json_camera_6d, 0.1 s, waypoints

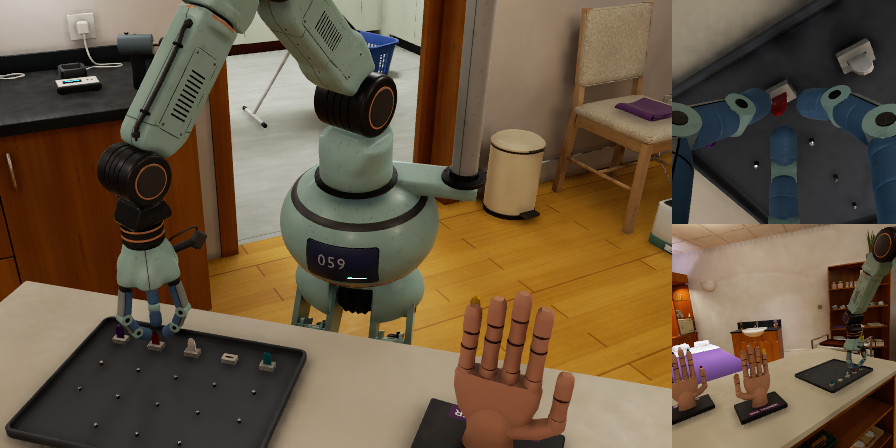R -271 154 1041, -1 88 48, 27 46 -84, 19, tips 0 -18 147, 15 9 147, -15 8 146. Base. Camera 684, 1 -88 -48
{"arm": {"position": [-0.271, 0.154, 1.041], "rotation": [0.962, -0.122, 0.243, 0.272, 0.464, -0.843], "gripper": 0.019, "thumb": [0.000, -0.018, 0.147], "index": [0.015, 0.009, 0.147], "middle": [-0.015, 0.008, 0.146]}, "base": [0.000, 0.000, 0.000]}

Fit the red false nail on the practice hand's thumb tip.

{"arm": {"position": [-0.271, 0.158, 1.043], "rotation": [0.965, -0.118, 0.236, 0.264, 0.464, -0.846], "gripper": 0.020, "thumb": [0.000, -0.018, 0.147], "index": [0.015, 0.009, 0.147], "middle": [-0.015, 0.009, 0.146]}, "base": [0.000, 0.000, 0.000]}
